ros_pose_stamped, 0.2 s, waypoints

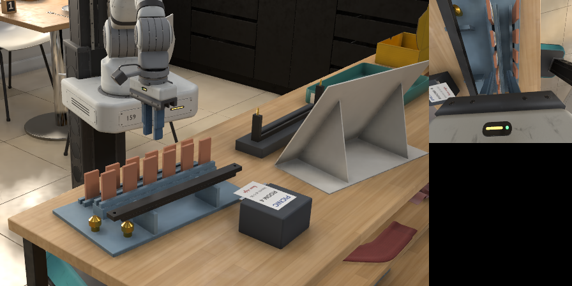R 538 -184 165, 0 0 -100, -99 -15 0, 27. Base. Camera 1706 -864 732, -74 54 -40, 58 82 4
pose: {position: {x: 0.5379, y: -0.1839, z: 0.1648}, orientation: {x: 0.758, y: -0.652, z: 0.000, w: 0.002}}
gripper: {position: 0.0265}
base: {forward: 0.0000, left: 0.0000, turn_left: 0.000}

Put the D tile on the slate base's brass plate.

pose: {position: {x: 0.5402, y: -0.1867, z: 0.1623}, orientation: {x: 0.758, y: -0.652, z: 0.000, w: 0.002}}
base: {forward: -0.0001, left: 0.0000, turn_left: 0.000}
